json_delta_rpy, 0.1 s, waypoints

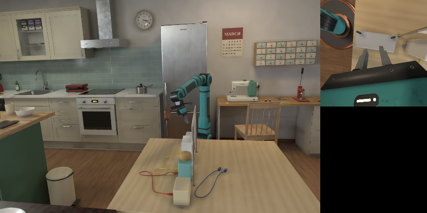R 528 -39 210, -18 29 -94, 84 54 0, 33. Base. Camera 2370 493 776, -90 -37 -22, -37 93 -4

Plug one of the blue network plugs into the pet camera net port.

{"arm": {"position": {"x": 0.1, "y": -0.7, "z": -0.1}}, "base": {"forward": -4.1, "left": 56.6, "turn_left": -1.9}}
